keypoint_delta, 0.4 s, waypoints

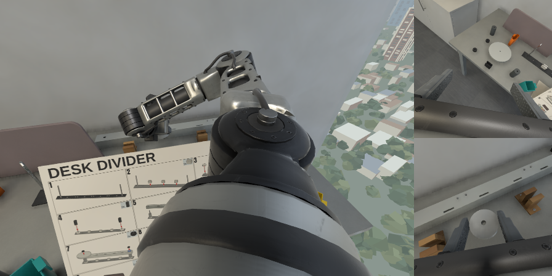R -174 389 544, 8 66 75, 100 -9 -3, 53. L -482 125 -215, -51 70 51, 71 0 71, 110. Base. Head -75 38. Camera 1251, 0 62 79, 100 0 0

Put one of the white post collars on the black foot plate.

R402478440428492466406495523 L500500500 B500500500
